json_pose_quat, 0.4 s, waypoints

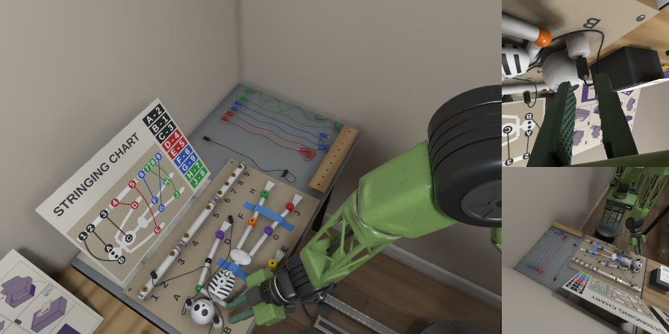R 805 292 78, 59 52 -62, -66 75 0, 21. Base. Camera 646 474 979, 28 -54 -80, -89 -46 0
{"arm": {"position": [0.805, 0.292, 0.078], "rotation": [0.408, -0.318, 0.842, 0.154], "gripper": 0.021}, "base": [0.000, 0.000, 0.000]}

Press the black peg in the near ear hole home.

{"arm": {"position": [0.802, 0.290, 0.094], "rotation": [0.312, -0.396, 0.851, 0.146]}}
